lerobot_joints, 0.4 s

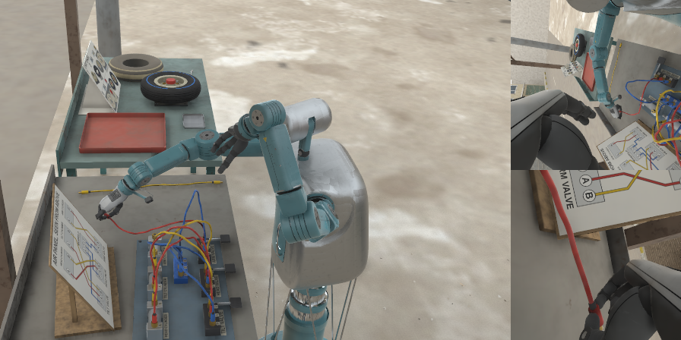R joints 94 21 -99 51 65 -41 4, 743 -204 891, 23 -34 -91, 84 55 1, 2, tips 18 34 106, 18 59 108, 7 44 63. L joints 149 54 -70 83 125 -102 -49, 387 277 1392, 58 5 -81, 0 100 6, 96, tips 15 12 123, 21 -106 124, 4 -106 125. Torso joints 264. Base. Camera 535 1664 2153, -15 -86 -49, -99 14 7
{"right_j1.pos": 93.9, "right_j2.pos": 20.6, "right_j3.pos": -99.5, "right_j4.pos": 51.2, "right_j5.pos": 65.3, "right_j6.pos": -40.7, "right_j7.pos": 4.4, "right_grip.pos": 2, "right_thumb_x.pos": 17.6, "right_thumb_y.pos": 34.3, "right_thumb_z.pos": 106.4, "right_index_x.pos": 18.2, "right_index_y.pos": 58.6, "right_index_z.pos": 107.9, "right_middle_x.pos": 6.7, "right_middle_y.pos": 43.6, "right_middle_z.pos": 63.2, "left_j1.pos": 148.8, "left_j2.pos": 54.4, "left_j3.pos": -69.9, "left_j4.pos": 83.2, "left_j5.pos": 125.1, "left_j6.pos": -101.7, "left_j7.pos": -48.9, "left_grip.pos": 100, "left_thumb_x.pos": 15.2, "left_thumb_y.pos": 12.0, "left_thumb_z.pos": 123.1, "left_index_x.pos": 21.2, "left_index_y.pos": -105.7, "left_index_z.pos": 124.2, "left_middle_x.pos": 4.1, "left_middle_y.pos": -106.3, "left_middle_z.pos": 125.3, "t1.pos": 264.4, "forward.pos": 0.0, "left.pos": 0.0, "turn_left.pos": 0.0}

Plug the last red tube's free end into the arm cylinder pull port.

{"right_j1.pos": 97.0, "right_j2.pos": 28.2, "right_j3.pos": -91.5, "right_j4.pos": 60.2, "right_j5.pos": 78.0, "right_j6.pos": -49.5, "right_j7.pos": 6.0, "right_grip.pos": 0, "right_thumb_x.pos": 19.7, "right_thumb_y.pos": 48.3, "right_thumb_z.pos": 98.3, "right_index_x.pos": 21.2, "right_index_y.pos": 44.6, "right_index_z.pos": 99.9, "right_middle_x.pos": 6.2, "right_middle_y.pos": 44.6, "right_middle_z.pos": 62.0, "left_j1.pos": 148.8, "left_j2.pos": 54.3, "left_j3.pos": -69.9, "left_j4.pos": 83.2, "left_j5.pos": 125.1, "left_j6.pos": -101.7, "left_j7.pos": -48.9, "left_grip.pos": 100, "left_thumb_x.pos": 15.2, "left_thumb_y.pos": 12.0, "left_thumb_z.pos": 123.1, "left_index_x.pos": 21.2, "left_index_y.pos": -105.7, "left_index_z.pos": 124.2, "left_middle_x.pos": 4.1, "left_middle_y.pos": -106.3, "left_middle_z.pos": 125.3, "t1.pos": 264.4, "forward.pos": -0.2, "left.pos": 0.0, "turn_left.pos": 0.0}
